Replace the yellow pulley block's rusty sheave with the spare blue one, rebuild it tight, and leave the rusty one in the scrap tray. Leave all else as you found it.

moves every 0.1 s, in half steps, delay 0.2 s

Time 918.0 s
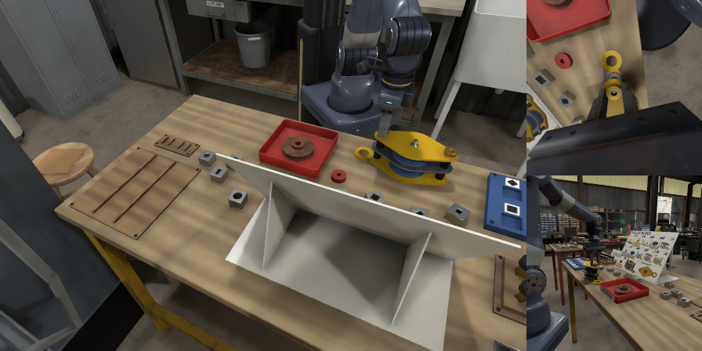C545 R568630412500600500555500583026e568534488

R500502500498622499500
R500502500498622499500
R500502500498622499500
R500502500498624499500
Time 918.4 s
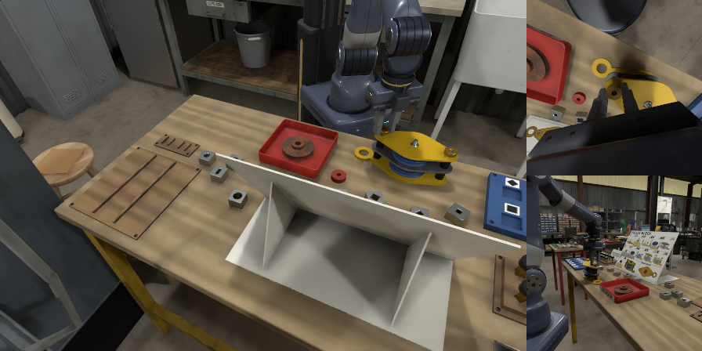C545 R568630412500600500600500509026e568534488

R500502500498622499500
R500502500498622499500
R500502500498622499500
R500502500497624498500
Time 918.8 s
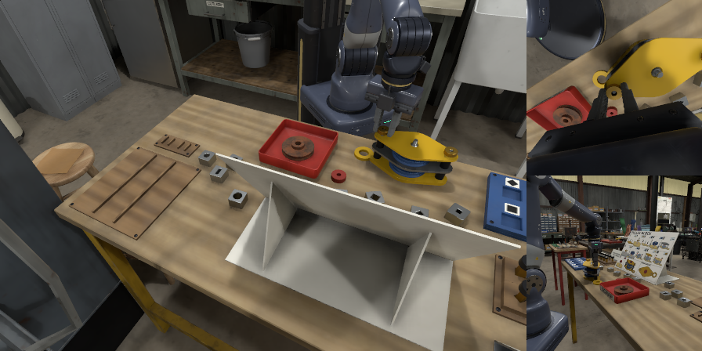C545 R568630412499600500569501428026e568534487

R500502500497624498500
R500502500497624498500
R500500500498622499500
R500500500498620499500
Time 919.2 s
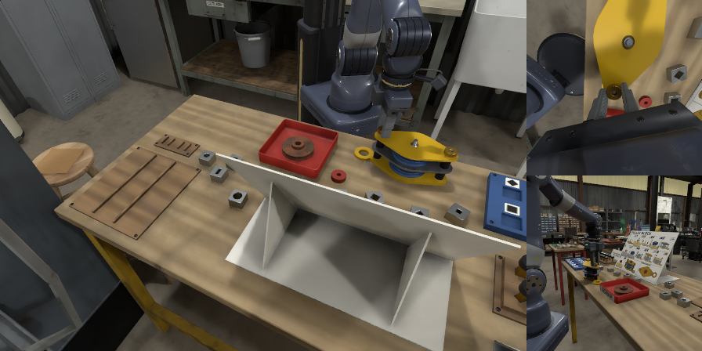C545 R568630412500600500486500401026e568534487

R500500500498620499500
R500500500498612499500
R500500500498572499500
hold
